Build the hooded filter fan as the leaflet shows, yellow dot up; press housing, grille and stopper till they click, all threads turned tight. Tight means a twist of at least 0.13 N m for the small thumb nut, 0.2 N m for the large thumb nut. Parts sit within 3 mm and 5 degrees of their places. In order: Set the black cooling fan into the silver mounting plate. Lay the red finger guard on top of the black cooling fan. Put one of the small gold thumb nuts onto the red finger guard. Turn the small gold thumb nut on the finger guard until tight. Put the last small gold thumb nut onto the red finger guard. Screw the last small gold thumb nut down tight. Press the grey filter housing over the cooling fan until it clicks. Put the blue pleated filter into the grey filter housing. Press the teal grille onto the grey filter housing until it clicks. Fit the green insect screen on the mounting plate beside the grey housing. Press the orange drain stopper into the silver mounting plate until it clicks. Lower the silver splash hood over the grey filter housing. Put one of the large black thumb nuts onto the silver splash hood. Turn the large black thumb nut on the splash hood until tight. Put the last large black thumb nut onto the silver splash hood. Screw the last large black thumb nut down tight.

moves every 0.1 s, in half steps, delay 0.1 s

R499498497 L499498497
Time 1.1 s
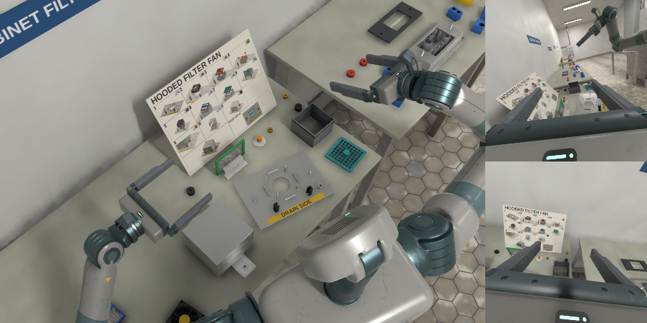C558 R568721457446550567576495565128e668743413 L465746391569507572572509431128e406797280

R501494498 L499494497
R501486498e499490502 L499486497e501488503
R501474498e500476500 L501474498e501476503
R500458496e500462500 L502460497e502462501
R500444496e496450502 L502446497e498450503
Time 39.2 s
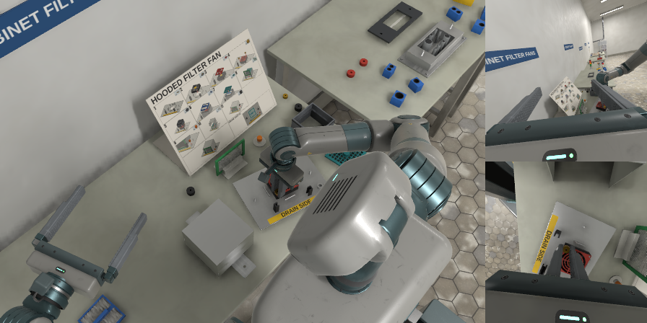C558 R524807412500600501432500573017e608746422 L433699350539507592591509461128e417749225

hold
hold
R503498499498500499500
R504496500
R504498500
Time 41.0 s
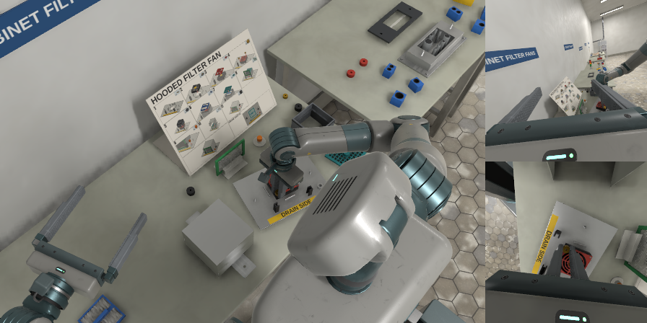C558 R524808412500600500432500573017e608746422 L433698350539507592591509461128e417749225

R503498499500584500500
R503498499500622500500
R503498499500636500500e493556445
R503498499500640500500
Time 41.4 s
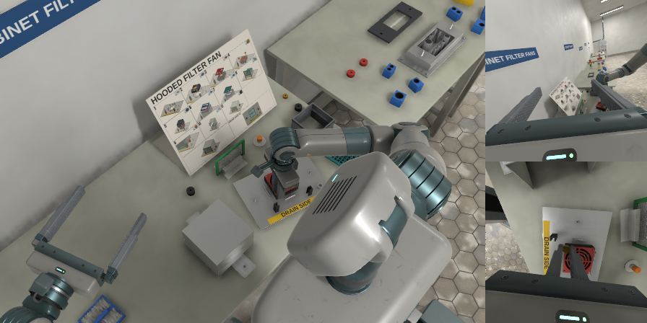C558 R524808412500600500468501595017e608749419 L433698350539507592591509461128e417749225

R502498501500626500500
R500498500500552500500e497490512
R500498500500466500510e504442560
R502498501500396500507
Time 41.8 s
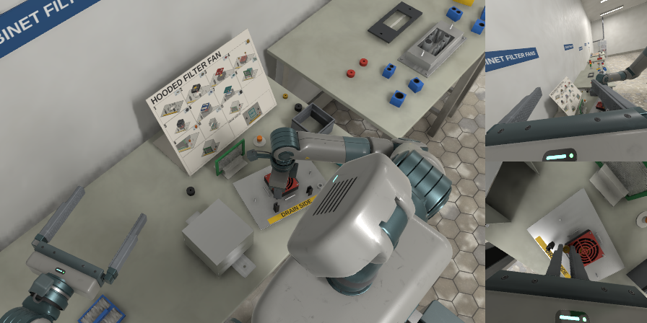C558 R524808412500600499524501597017e607757411 L433698350539507592591509461128e417749225

R502498501500362500500
R503500499500350500500
R504498498499346502500
R504498498499346502500
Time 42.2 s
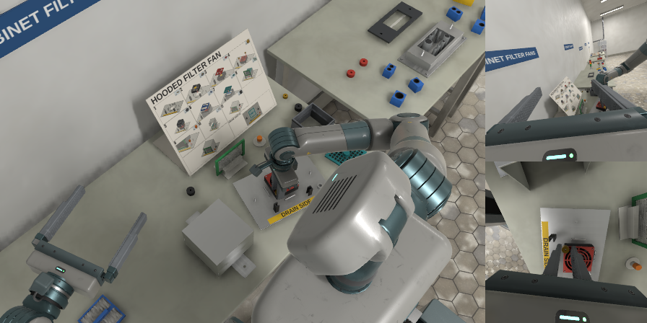C558 R524808413501600500454500589024e608745423 L433699351539507592591509461128e417749225

R504498498497344501500
R501498498500344500500
R501498498500344500500
R501498498500346500500
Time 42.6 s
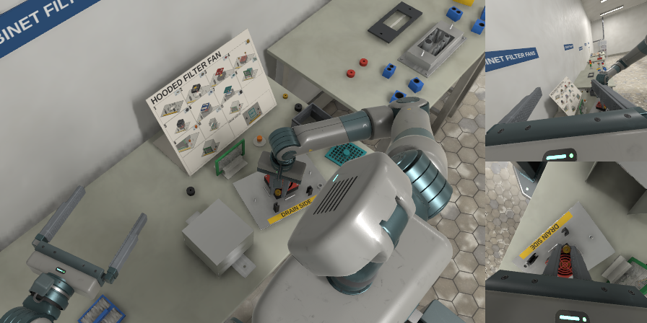C558 R524808412500600500403500525024e607737429 L433698350539507592591509461128e418749225

R501498498498346499500
R503498499498346499500
R501498498500360500500
R503500499500438500500
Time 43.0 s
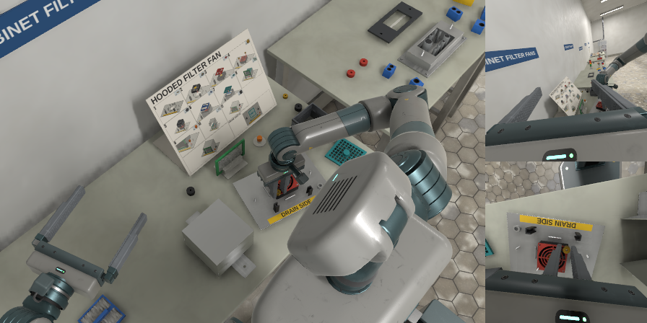C558 R524808412501600500416500445024e605731434 L433698350539507592591509461128e417749225

R504500498500528500490
R504500498500602500500
R504498498500638500500
R503498499500652500500e510540471
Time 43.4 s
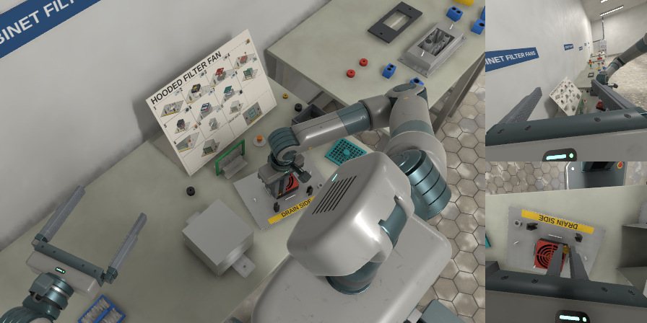C558 R524808412500600500412500453017e605730435 L433699350539507592591509461128e418749225

R503498499500654500500
R503498499500656500496
R503498499500656500500
R503498499500656500500
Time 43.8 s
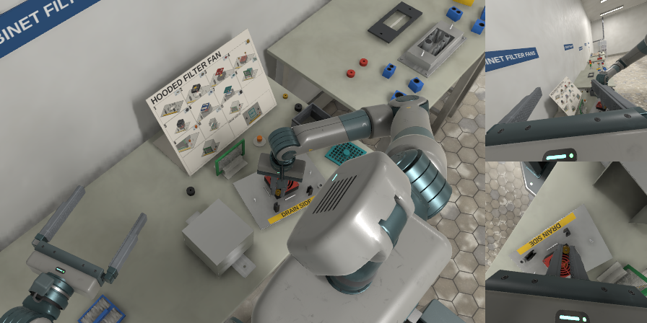C558 R524808412500600500406500533017e607736430 L433698350539507592591509461128e417749225

R503498499500654500500
R503498499500654500500e503552455
R503498499500656500500
R503498499500656500500
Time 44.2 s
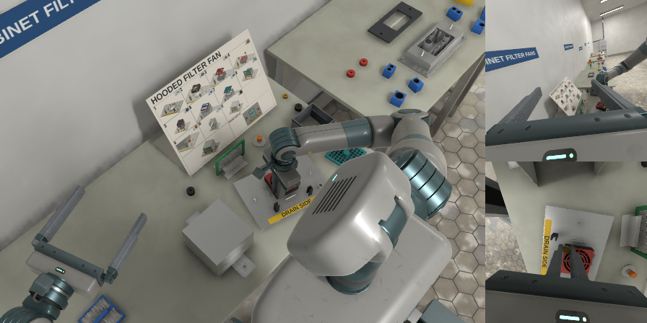C558 R524808412500600500461500592017e608743424 L433698350539507592591509461128e417749225

R503498499500640500500
R503498499500562500500e497504498
R503498499500472500510
R503498499500398500507
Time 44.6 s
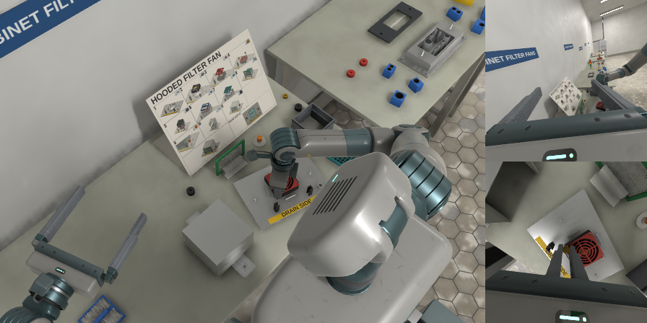C558 R524808412500600500522500598017e609750417 L433698350539507592591509461128e417749225

R501498498500362500500
R501498498500350500500
R501498498500346500500
R503498499500346500500
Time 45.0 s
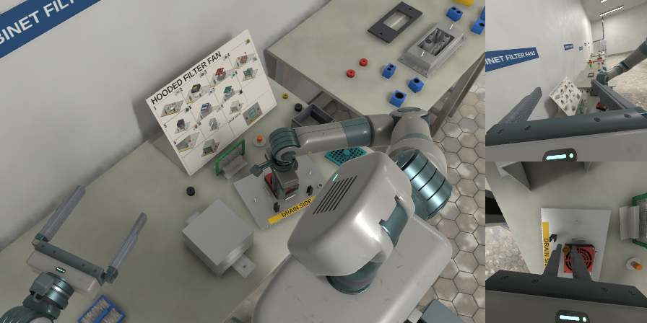C558 R524808412500600500454500589024e608742425 L433698350539507592591509461128e417749225

R501498498499344502500
R503498499498344499500
R501498498498344499500
R503498499500346500500
